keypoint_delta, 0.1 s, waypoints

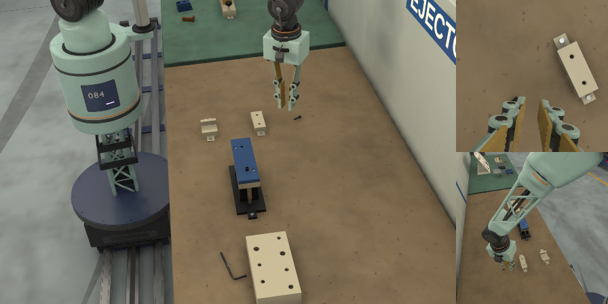R 115 1022 1520, 0 100 0, -88 0 47, 21. Base. Camera 1944, -5 62 78, 100 7 0

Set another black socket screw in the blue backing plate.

R513500500501500497503500501 B500500500
